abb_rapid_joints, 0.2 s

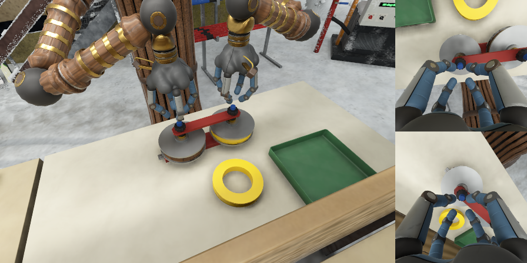R joints 41 58 -79 125 68 -116 -14, 531 -105 210, 0 0 -100, 1 100 0, 40, tips 0 -30 179, 30 0 179, 0 30 179, -30 0 179. L joints 41 59 -80 125 68 -115 -157, 533 105 210, 0 0 -100, 59 -80 0, 40, tips 0 30 179, 30 0 179, 0 -30 179, -29 0 179. Torso joints 431. Base. Camera 1024 -192 627, -66 21 -73, 36 93 -6
T_ROB_R: MoveAbsJ [41.2,58.4,-79.2,125.2,67.9,-115.5,-13.6], vmax, fine, tool0;
T_ROB_R: g_MoveTo 39.9;
T_ROB_R: Set_thumb [0.0,-29.8,178.7];
T_ROB_R: Set_index [29.8,0.0,178.8];
T_ROB_R: Set_middle [0.0,29.7,178.9];
T_ROB_R: Set_ring [-29.5,0.0,178.9];
T_ROB_L: MoveAbsJ [41.3,59.4,-79.9,125.0,68.4,-114.5,-157.4], vmax, fine, tool0;
T_ROB_L: g_MoveTo 39.6;
T_ROB_L: Set_thumb [0.0,29.6,178.8];
T_ROB_L: Set_index [29.6,0.2,179.2];
T_ROB_L: Set_middle [0.0,-29.6,179.0];
T_ROB_L: Set_ring [-29.5,0.2,179.1];
Set_torso [430.6];
Set_base [0.0,0.0,0.0];

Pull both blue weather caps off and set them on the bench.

T_ROB_R: MoveAbsJ [41.6,59.7,-81.3,125.0,68.2,-113.3,-14.0], vmax, fine, tool0;
T_ROB_R: g_MoveTo 39.5;
T_ROB_R: Set_thumb [0.0,-29.4,178.9];
T_ROB_R: Set_index [29.4,0.0,179.1];
T_ROB_R: Set_middle [0.0,29.4,179.1];
T_ROB_R: Set_ring [-29.9,0.0,179.0];
T_ROB_L: MoveAbsJ [42.2,61.0,-82.3,124.9,68.9,-111.9,-151.0], vmax, fine, tool0;
T_ROB_L: Set_thumb [0.0,29.3,178.9];
T_ROB_L: Set_index [29.8,0.0,179.3];
T_ROB_L: Set_middle [0.0,-29.8,179.3];
T_ROB_L: Set_ring [-29.7,0.0,179.3];
Set_torso [428.3];
Set_base [0.1,0.0,0.0];
